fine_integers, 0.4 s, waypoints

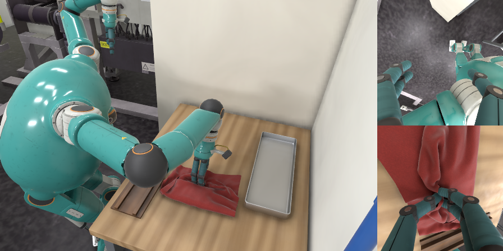R 408 -371 902, -20 -26 -95, -58 -75 33, 0, tips 0 -6 145, 12 4 145, -12 2 146. L 197 328 1101, -10 -1 -99, -1 -100 1, 106, tips 0 62 145, 12 -61 146, -12 -61 146. Base. Camera 208 -950 1583, 21 77 -60, 97 -26 1
40817,-37099,90157,26713,-9139,-1546,0,0,-566,14476,1151,365,14515,-1152,237,14570,19703,32795,110113,31279,-130,-1567,10650,0,6222,14527,1152,-6149,14611,-1151,-6126,14630,0,0,0

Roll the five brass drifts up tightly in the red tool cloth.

40950,-37009,90161,26707,-9142,-1575,596,0,-1971,14475,1151,1971,14620,-1152,1943,14672,19712,32747,110101,31284,-133,-1570,10691,0,6290,14509,1152,-6089,14655,-1151,-6130,14623,5,4,-1
